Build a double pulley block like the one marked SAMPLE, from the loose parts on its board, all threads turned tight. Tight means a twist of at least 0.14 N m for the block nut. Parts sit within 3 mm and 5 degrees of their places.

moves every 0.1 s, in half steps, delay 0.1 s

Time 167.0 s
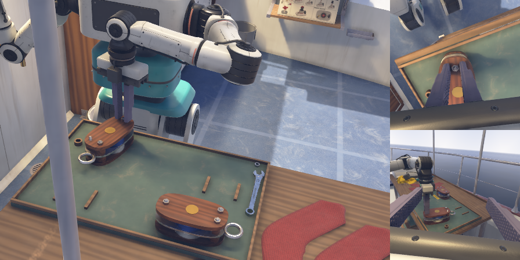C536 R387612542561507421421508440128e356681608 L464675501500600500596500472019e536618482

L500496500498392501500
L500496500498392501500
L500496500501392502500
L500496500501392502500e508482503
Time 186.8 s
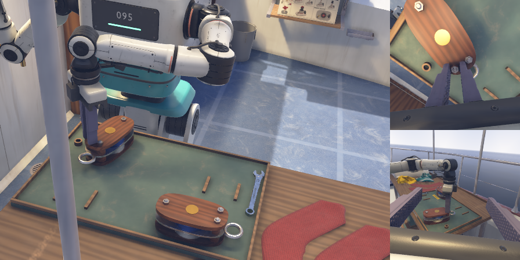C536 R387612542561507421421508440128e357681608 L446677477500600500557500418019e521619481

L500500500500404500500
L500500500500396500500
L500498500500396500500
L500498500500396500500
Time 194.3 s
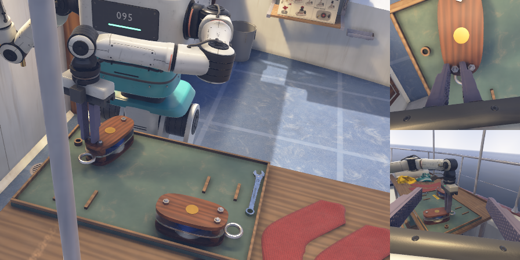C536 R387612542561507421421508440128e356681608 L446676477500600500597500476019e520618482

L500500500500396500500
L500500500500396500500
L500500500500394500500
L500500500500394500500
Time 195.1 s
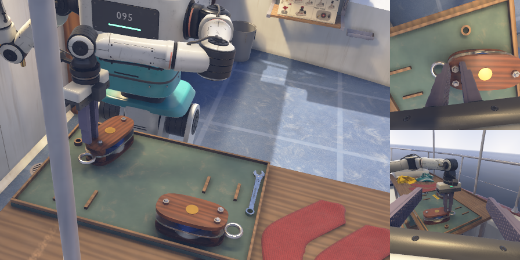C536 R387612542561507421421508440128e356681608 L446676477500600500520500598019e521615482

L500500500500394500500
L500500500500394500500
L501500502500396500500
L500500500500396500500
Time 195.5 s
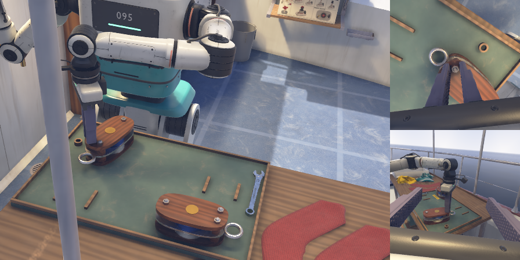C536 R387612542561507421421508440128e356681608 L446676477500600500443500582019e521614482

L500500500498396501500
L500500500498396501500e501484502
L500500500500394500500
L500500500500394500500
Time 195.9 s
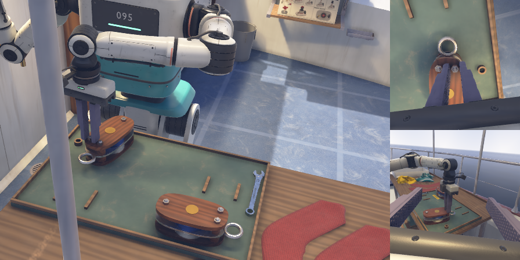C536 R387612542561507421421508440128e357681608 L446676477500600500401500517019e521611482

L500500500500396500500
L500500500500396500500
L500500500500396500500
L500500500500396500500
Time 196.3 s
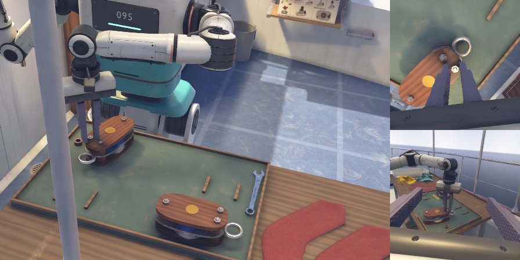C536 R387612542561507421421508440128e357681608 L446676477500600500420500440019e521610483

L500500500500418500500
L500500500500462500500
hold
L500500500500500500500
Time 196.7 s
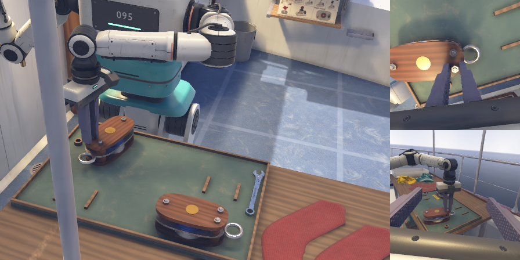C536 R387612542561507421421508440128e357681608 L446676477500600500456500410019e521609483

L500500500500500500488
hold
hold
hold
hold
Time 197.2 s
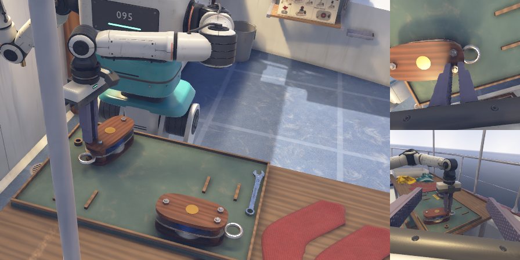C536 R387612542561507421421508440128e357681608 L446676477500600500456500410012e521609483

hold
L500500500500524500500
L500500500500566500500
L500500500500596500500
L500500500500604500500
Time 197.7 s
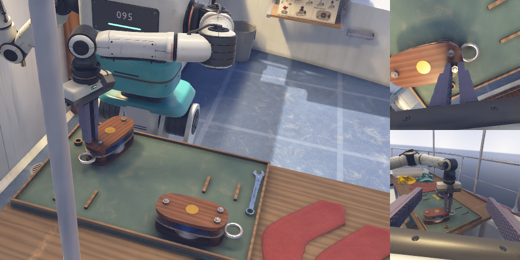C536 R387612542561507421421508440128e357681608 L446676477500600500429500430012e521610483

L500500500500604500500
L500500500500604500500
L500500500500606500500
L500500500500606500500
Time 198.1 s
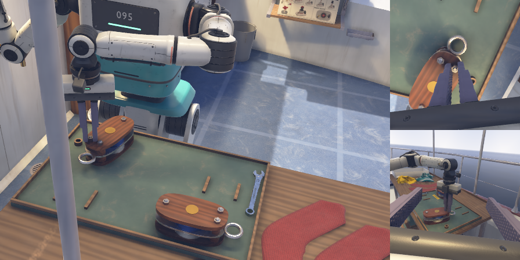C536 R387612542561507421421508440128e357681608 L446676477500600500400500503012e521613482

L500500500500604500500
L500500500500604500500
L500500500500604500500
L500500500500604500500
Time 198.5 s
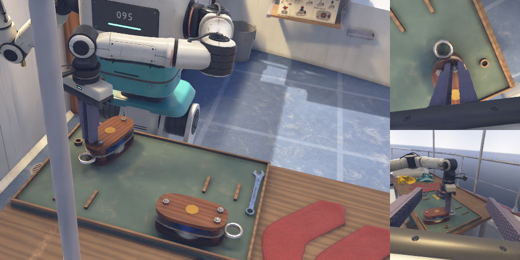C536 R387612542561507421421508440128e357681608 L446676477500600500433500574012e521615482

L500500500500606500500
L500500500500606500500
L500500500500604500500e500502500
L500500500500604500500
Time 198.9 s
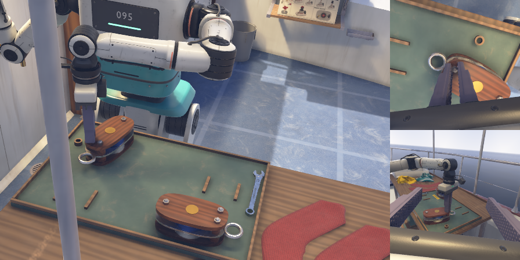C536 R387612542561507421421508440128e357681608 L446676477500600500507500600012e521616482

L500500500499606498500
L500500500499606498500
L500500500500604500500
L500500500500604500500
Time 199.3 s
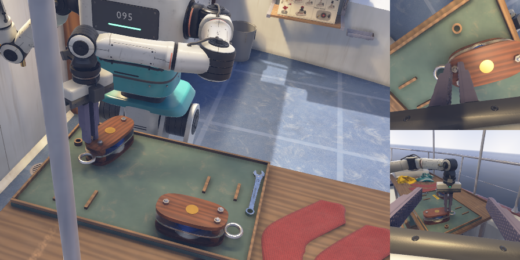C536 R387612542561507421421508440128e357681608 L446676477500600500577500564012e521617482

L500500500500604500500
L500500500500604500500
L500500500500606500500
L500500500500606500500
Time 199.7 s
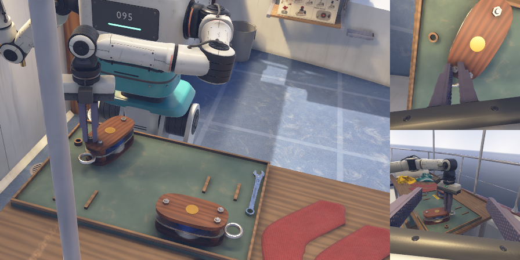C536 R387612542561507421421508440128e357681608 L446676477500600500599500489012e521619481

L500500500500604500500
L500500500500604500500
L500500500499582498500
L500500500499538498500
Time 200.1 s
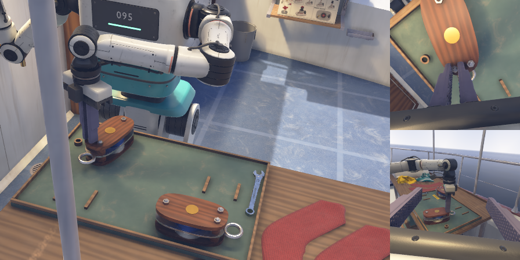C536 R387612542561507421421508440128e357681608 L446676477500600500563500422012e520620481

hold
L500500500500500500500
hold
L500500500500500500510
L500500500500500500507
hold
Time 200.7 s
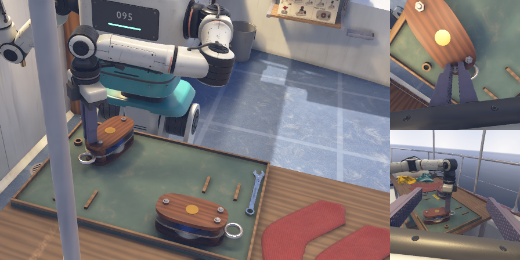C536 R387612542561507421421508440128e357681608 L446676477500600500555500417012e520620481

hold
hold
hold
L500500500500476500500
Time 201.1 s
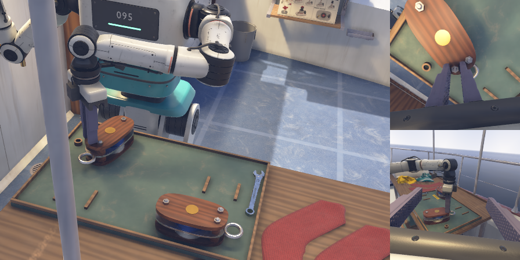C536 R387612542561507421421508440128e357681608 L446676477500600500555500417019e520620481

L500500500500434500500
L500500500500404500500e498488501
L500500500500396500500
L500498500500396500500
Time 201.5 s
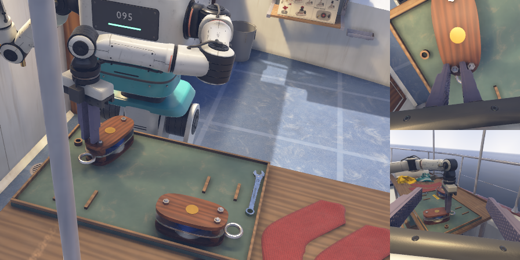C536 R387612542561507421421508440128e357681608 L446676477500600500594500466019e520618481

L500498500500396500500
L500500500500396500500
L500500500500394500500
L500498500500394500500
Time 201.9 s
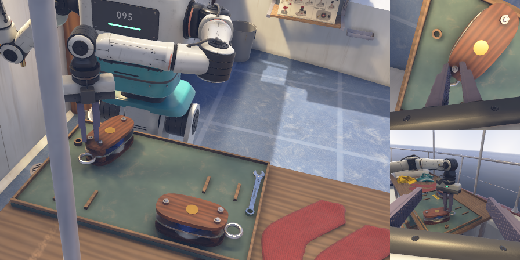C536 R387612542561507421421508440128e357681608 L446676477500600500590500544019e520617482

L500498500500396500500
L500500500498396501500
L500500500498396501500
L500500500500396500500
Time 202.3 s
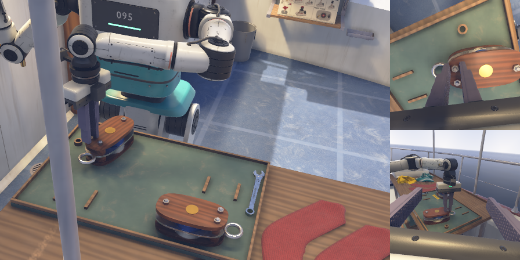C536 R387612542561507421421508440128e357681608 L446676477500600500531500595019e521616482

L500500500500394500500
L500500500500394500500
L500498500500396500500e501486502
L500500500498396501500
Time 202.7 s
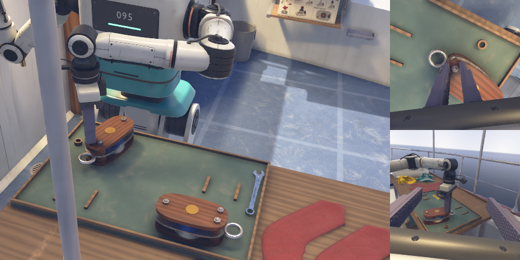C536 R387612542561507421421508440128e357681608 L446676477501600500452500588019e521614482

L500500500498396501500
L500500500500396500500
L500500500500394500500
L500500500500394500500
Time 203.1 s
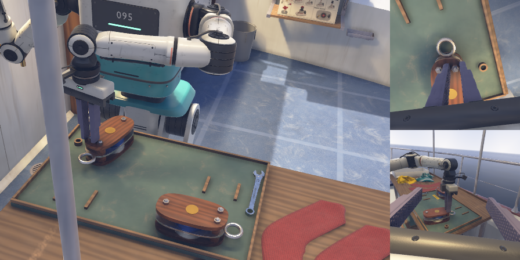C536 R387612542561507421421508440128e357681608 L446676477500600500404500526019e521612482

L500500500500396500500
L500500500500396500500
L500500500500396500500
L500500500500396500500
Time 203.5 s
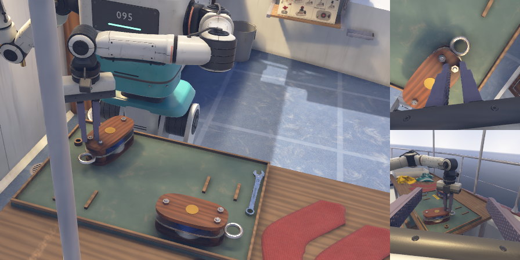C536 R387612542561507421421508440128e357681608 L446676477500600500414500449019e521611482

L500500500500396500500
L500500500500418500500e499486503
L500500500500462500500
hold
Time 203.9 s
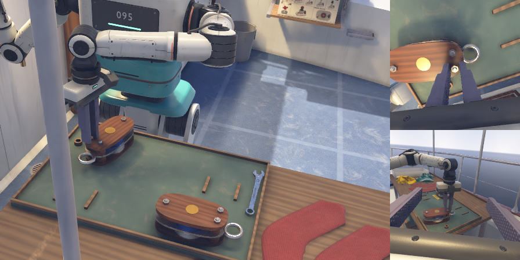C536 R387612542561507421421508440128e357681608 L446676477500600500455500411019e521608483

L500500500500500500500
L500500500500500500488
hold
hold
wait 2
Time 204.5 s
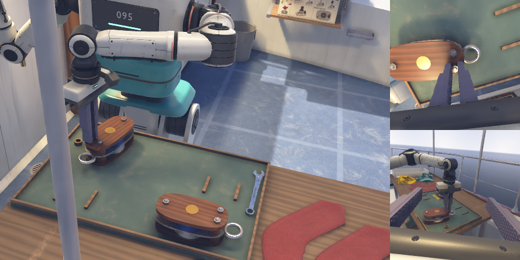C536 R387612542561507421421508440128e357681608 L446676477500600500455500411012e521608483

hold
L500500500500524500500
L500500500500568500500
L500500500500598500500
L500500500500606500500
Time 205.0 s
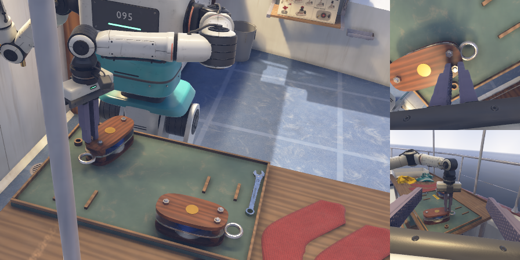C536 R387612542561507421421508440128e357681608 L446676477500600500421500439012e521610483

L500500500500606500500
L500500500500606500500
L500500500500606500500
L500500500500606500500
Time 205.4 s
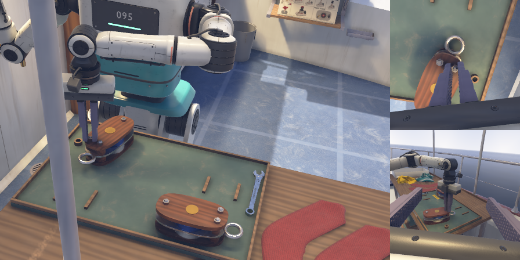C536 R387612542561507421421508440128e357681608 L446676477500600500401500515012e521612482

L500500500500606500500
L500500500500606500500
L500500500500606500500
L500500500500608500500
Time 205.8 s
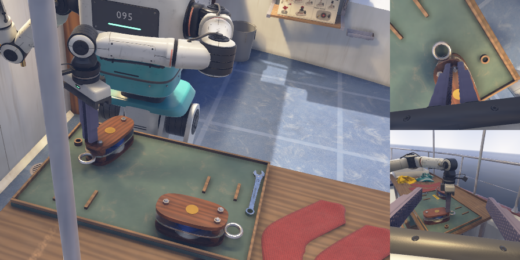C536 R387612542561507421421508440128e357681608 L446676477500600500444500583012e521614482

L500500500500608500500
L500500500500606500500
L500500500500606500500
L500500500500606500500
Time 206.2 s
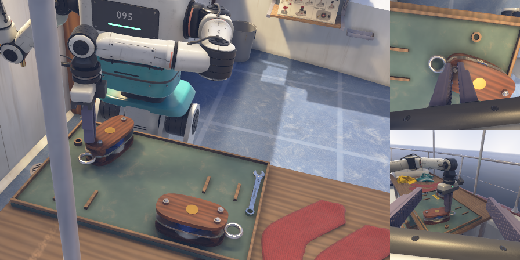C536 R387612542561507421421508440128e357681608 L446676477500600500522500598012e521616482

L500500500500606500500
L500500500500606500500
L500500500500606500500
L500502500500608500500
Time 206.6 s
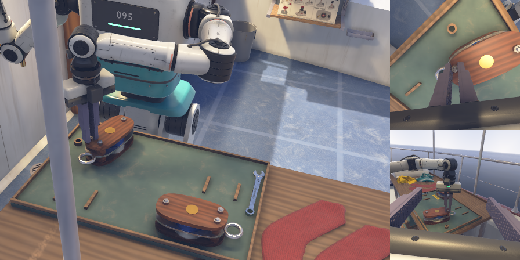C536 R387612542561507421421508440128e357681608 L446676477500600500586500551012e521618481

L500502500500608500500
L500504500500606500500
L500506500499606498500
L500506500500606500500
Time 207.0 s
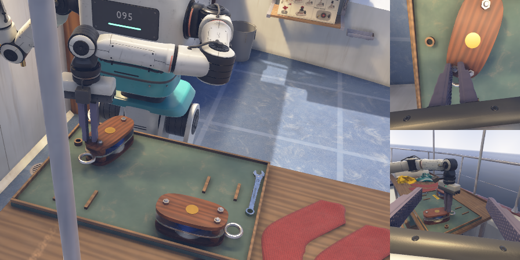C536 R387612542561507421421508440128e357681608 L446676477500600500596500471012e520619481

L500508500500588500500
L500510500500558500500
L500510500500538500500
L500510500499532498500
